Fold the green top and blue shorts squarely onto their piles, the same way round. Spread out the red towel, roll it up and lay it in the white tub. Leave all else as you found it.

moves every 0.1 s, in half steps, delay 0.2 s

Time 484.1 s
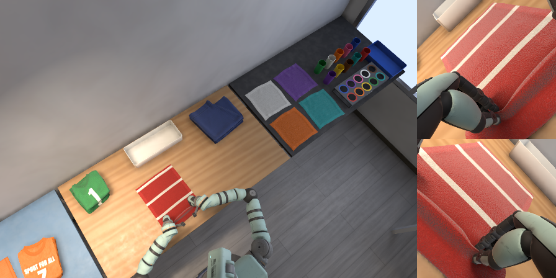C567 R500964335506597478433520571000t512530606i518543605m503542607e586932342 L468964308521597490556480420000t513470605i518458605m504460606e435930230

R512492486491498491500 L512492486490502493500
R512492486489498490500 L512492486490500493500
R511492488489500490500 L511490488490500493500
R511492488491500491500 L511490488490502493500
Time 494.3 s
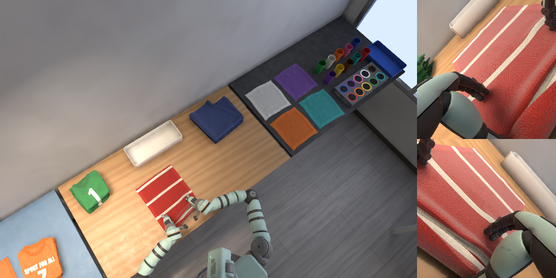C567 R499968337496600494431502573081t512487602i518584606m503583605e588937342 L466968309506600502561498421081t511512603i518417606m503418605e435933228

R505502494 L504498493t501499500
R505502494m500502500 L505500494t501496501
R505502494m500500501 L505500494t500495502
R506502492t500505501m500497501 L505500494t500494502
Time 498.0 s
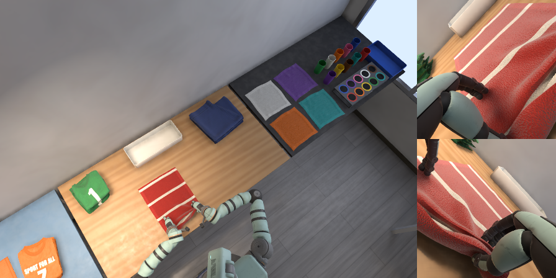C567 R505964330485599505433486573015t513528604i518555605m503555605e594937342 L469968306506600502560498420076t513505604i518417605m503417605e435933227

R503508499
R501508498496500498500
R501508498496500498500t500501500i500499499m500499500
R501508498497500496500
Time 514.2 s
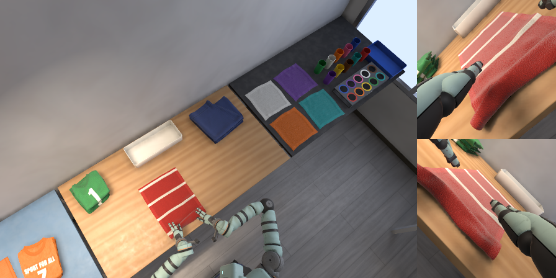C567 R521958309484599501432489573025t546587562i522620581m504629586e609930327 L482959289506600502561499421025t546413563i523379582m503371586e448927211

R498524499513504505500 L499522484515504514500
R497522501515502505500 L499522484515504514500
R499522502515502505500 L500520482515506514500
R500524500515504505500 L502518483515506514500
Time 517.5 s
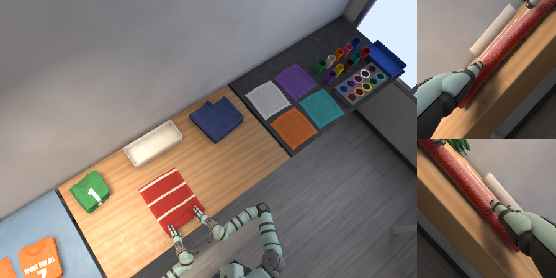C567 R515978318475593529440462570025t546587562i522620581m504629585e606946323 L476978289480592532548538421025t546413563i523379582m503371586e447944199

R493496510 L492496512
R493496510 L492496512
R493496510 L493498510
R493496510 L493498510
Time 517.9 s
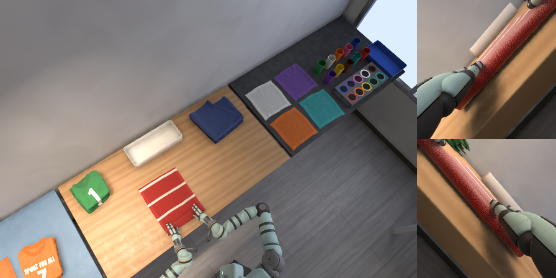C567 R513978321475592529440462570025t546587562i522620581m504629585e606946323 L473978292480592532548538421025t546413563i523380581m503371586e447943200

R495496511 L494496512i500500501
R495496511 L492496512
hold
hold
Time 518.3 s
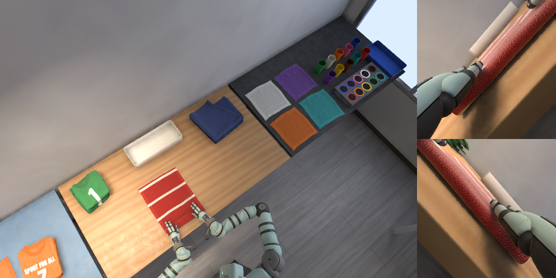C567 R511978323475592529440462570025t546587562i522620581m504629585e605945324 L472978294480592532548538421025t546413563i523379581m503371586e447943201

R501496498 Li500500499
hold
R501496498 L503496499i500500499
R503490495 L504490497
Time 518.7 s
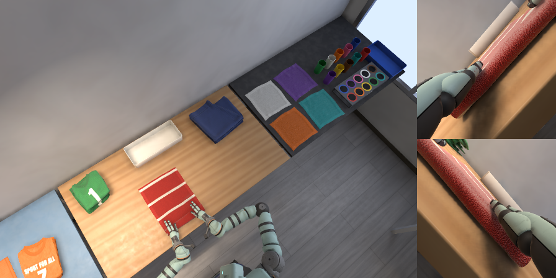C567 R511978324475592529440462570025t546587562i522620581m504629585e605945324 L471978295480592532548538421025t546413563i523380582m503371586e447943201

R505482494e500486504 L505482494
R505478494 L505478494
R507480490 L506478492
R517490480502498501500 L517488480e498496499
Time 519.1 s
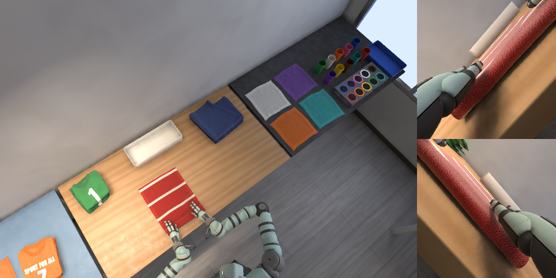C567 R511977324475592529440462570025t546587562i522620581m504629585e605944324 L472977295480592532548538421025t546413563i523380581m503371586e447943201

R526498471 L530496468502498501500e500506496
R530500463501500503500 L536500464504498502500e503514495
R527502464503500504500 L534502468504500502500
R519506476 L522506478502500501500
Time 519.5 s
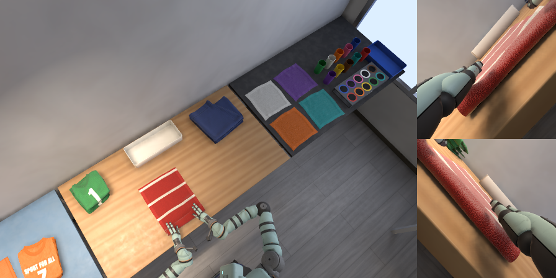C567 R514975320474592530440461569025t546587562i522620581m504629585e607944324 L475975291480592533549539422025t546413563i523380581m503371586e447942200

R508510488 L510510489
R503510495 L504512496
R503510495 L504510496
R504510496 L503508495
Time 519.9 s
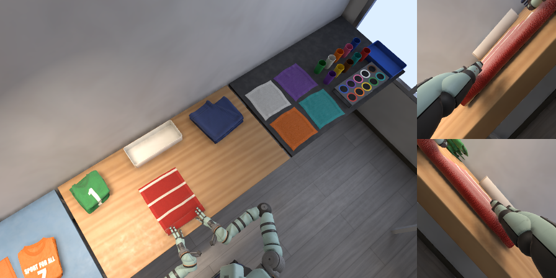C567 R518977314473591531440459569025t546587562i522620581m504629585e609947323 L480976286479591535548541422025t546413563i523380581m503371586e447945199

R504508497 L502508496
R498504504 L498504504
R492498512 L492500512
R488496514 L488498514
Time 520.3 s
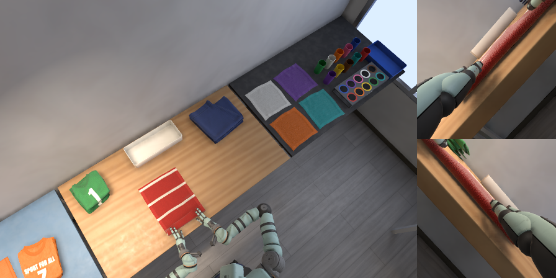C567 R519979314473591531440459569025t546587562i522620581m504629585e609948323 L480979285479591534548540422025t546413563i523380581m503371586e448947199

R487496516 L488496514
R488496514 L489496517
R490496515 L489496517e500490509
R490498515 L490496515e498488508
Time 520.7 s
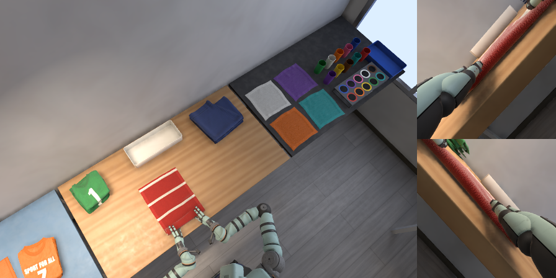C567 R516980317473591531440459569025t546587562i522620581m504629585e608947323 L478980288479592534548540422025t546413563i523380581m503371586e448947200

R488498514 L488496514
R488496514 L488496514
R488496514e492488503 L490496515
R490496515 L490496515
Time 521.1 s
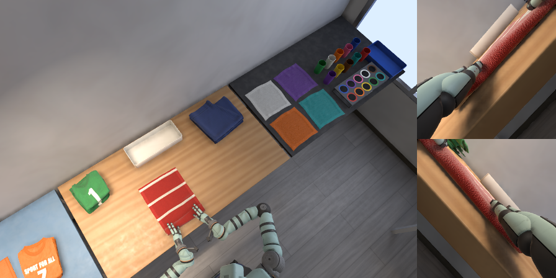C567 R513980321473591531440459569025t546587562i522620581m504629585e607946323 L475980293479591534548540422025t546413563i523380581m503371586e448945201

R490496515 L488496514
R488498514 L490498515
R488496514 L490498515
R490496515 L490496515
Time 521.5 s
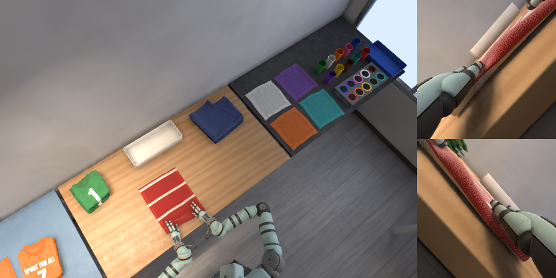C567 R510980325473591531440459569025t546587562i522620581m504629585e606945324 L472980296479591534548540422025t546413563i523380581m503371586e448944203

R488496514 L488496514
R487496516 L488496514
R490496515 L488496514
R490496515 L490496515
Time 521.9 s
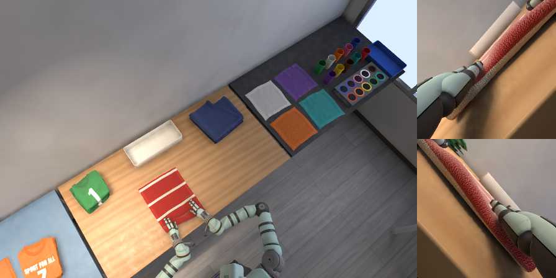C567 R507980329473591531440459569025t546587562i522620581m504629585e604944324 L469980300479591534548540422025t546413563i523380581m503371586e448943204

R488496514 L490498515
R488498514 L490498515
R490498515 L490496515
R490496515500500500500 L488496514e501492512
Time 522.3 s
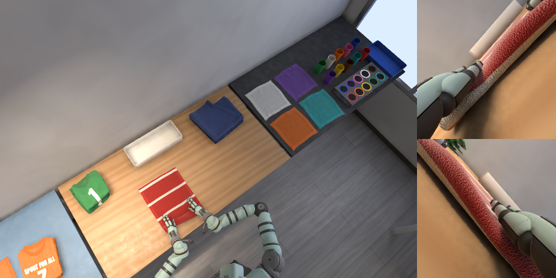C567 R505980332473591531440459569025t546587562i522620581m504629585e603944324 L467980304479591534548540422025t546413563i523380581m503371586e449943206

R488496514e487492503 L488496514
R488496514 L488496514
R491496513 L490496515
R495496506 L495496509
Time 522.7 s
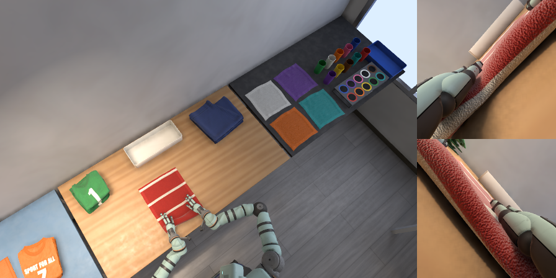C567 R502980336473591531440459569025t546587562i522620581m504629585e601942324 L464980308479592534548540422025t546413563i523380581m503371586e449942208

R499496502
hold
hold
R504486496 L503486495
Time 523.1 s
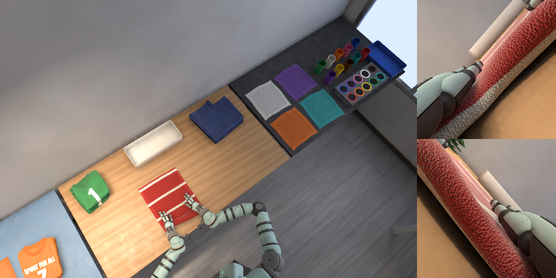C567 R501980338473591531440459569025t546587562i522620581m504629585e600942324 L463980309479591534548540422025t546413563i523380581m503371586e450942209

R506474492 L506474492
R506470492 L506470492
R506470492 L505470491
R505470491 L506470492
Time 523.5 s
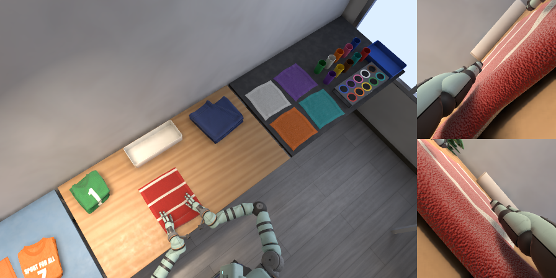C567 R501977337473591531440459569025t546587562i522620581m504629585e601941324 L463977309479591535548541422025t546413563i523380581m503371586e449941209

R507472490 L509470491
R518472473496500498500 L520472479497500496500e496484496
R529472456492502498500 L533474465497500492500e495482493
R533472447489502499500 L539474459496500491500
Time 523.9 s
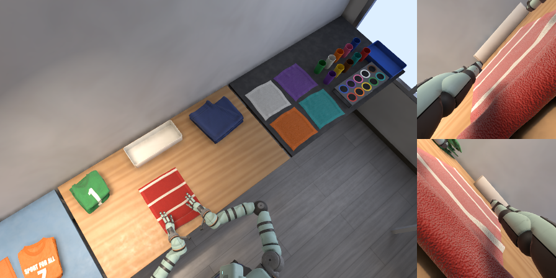C567 R503971335473591530440460569025t546587562i522620581m504629585e601939325 L465971307479592534549540422025t546413563i523380581m503371586e448938208

R534474446489502499500e510484503 L539474459496500491500
R535474448490502497500e507482504 L538474461496498491500
R535474448490502497500e505484503 L540474460496498491500
R533476447490502497500 L540474460493500492500
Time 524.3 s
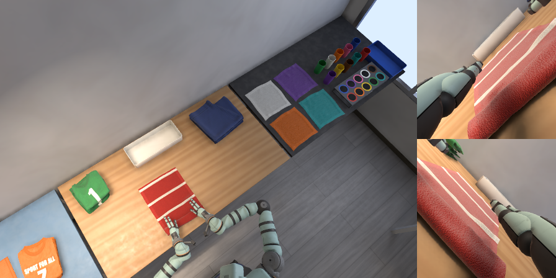C567 R511965322475594523441466573025t546587562i522620581m504629585e605935326 L474965297486594532552534422025t546413563i523380581m503371586e447934205

R533474447490502497500 L539472459493500492500
R533474447488502496500 L539474459496500491500
R532474451490502497500 L537476463496500491500
R520482470494502499500 L523484476
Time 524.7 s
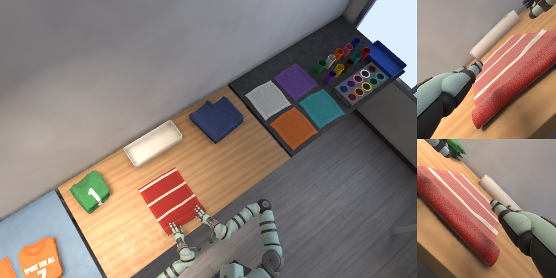C567 R518961312476595518441471576025t546587562i522620581m504629585e606932326 L482961289491596528554528421025t546413563i523380581m503371586e446931205

hold
R502498496
hold
Lt501500500i500500501
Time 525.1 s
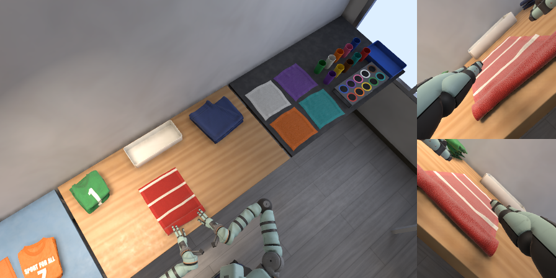C567 R521958307477596514442475577025t546587562i522620581m504629585e606929326 L486958285494596527555525420025t546413563i523380581m503371586e446929204

Lt509506503i499504505m500502502
Lt519527517i497511512m500511510
Lt512552532i496523519m500521515
Lt484572538i496523516m500532515
